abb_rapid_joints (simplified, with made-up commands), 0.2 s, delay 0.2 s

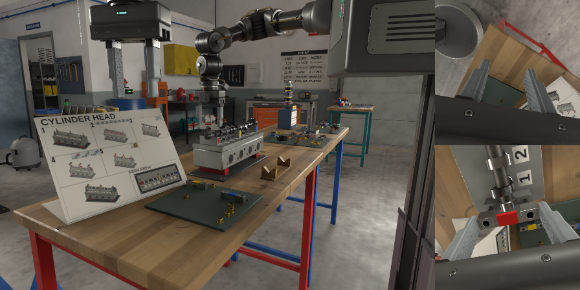R joints 97 42 -115 98 -70 2 71, 524 -333 201, 0 0 -100, -96 26 0, 80. L joints 119 41 -117 124 -72 14 -97, 447 280 335, 0 1 -100, 100 5 0, 48. Torso joints 928. Base. Camera 196 679 343, 27 -94 -21, -96 -28 0
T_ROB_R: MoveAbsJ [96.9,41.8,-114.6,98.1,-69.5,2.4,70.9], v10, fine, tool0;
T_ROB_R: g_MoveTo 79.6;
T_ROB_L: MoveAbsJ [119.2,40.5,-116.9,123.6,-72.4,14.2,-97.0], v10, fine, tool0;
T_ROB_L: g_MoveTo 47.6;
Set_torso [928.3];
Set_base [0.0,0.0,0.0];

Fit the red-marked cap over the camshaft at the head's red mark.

T_ROB_R: MoveAbsJ [95.5,41.6,-114.7,97.3,-68.6,1.6,70.3], v30, fine, tool0;
T_ROB_R: g_MoveTo 69.6;
T_ROB_L: MoveAbsJ [119.2,40.5,-116.9,123.5,-72.4,14.3,-97.0], v10, fine, tool0;
